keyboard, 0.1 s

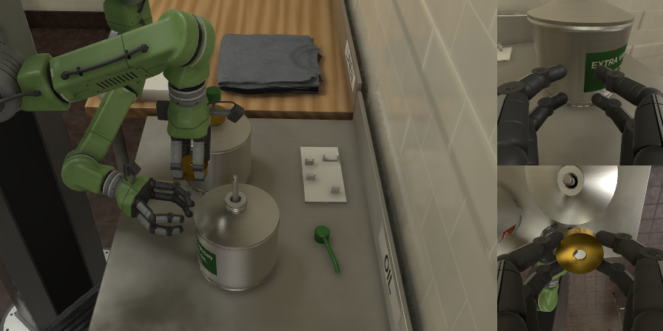R -98 654 700, -1 100 -1, -7 -1 -100, 34, tips 19 -25 145, 18 25 145, -18 25 145, -18 -26 145. L -139 853 754, 91 17 -38, -38 0 -92, 30, tips 19 23 147, 18 -23 147, -18 -23 146, -18 23 146. Base. Camera 938, 0 68 73, 100 0 0

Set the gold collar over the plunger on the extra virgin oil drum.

R> d17 f1 w1 q5 x14 L> x1
